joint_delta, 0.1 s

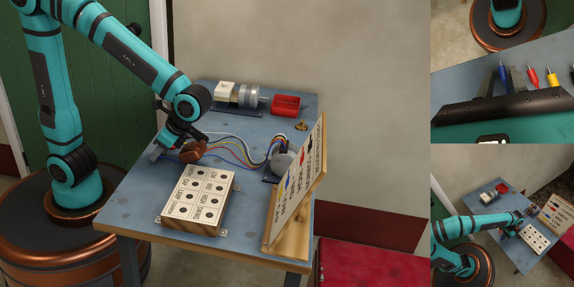R joints 8 -4 123 -4 92 -6, 442 -72 16, -53 1 -85, 2 100 0, 34. Camera 870 -898 650, -24 80 -54, 95 30 2

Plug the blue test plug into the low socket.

R500500500502501504466
